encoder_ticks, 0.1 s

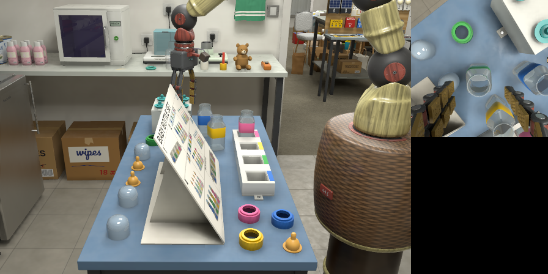R joints 36 22 24 82 0 52 16, 540 -370 165, 0 0 -100, -79 -61 0, 80. Torso joints 247. Base. Camera 924 867 578, -32 -86 -39, -94 35 1
2459,2296,2316,2984,2049,2639,2229,80,247,0,0,2048

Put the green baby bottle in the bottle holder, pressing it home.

2458,2318,2331,2981,2049,2605,2235,80,247,0,0,2048
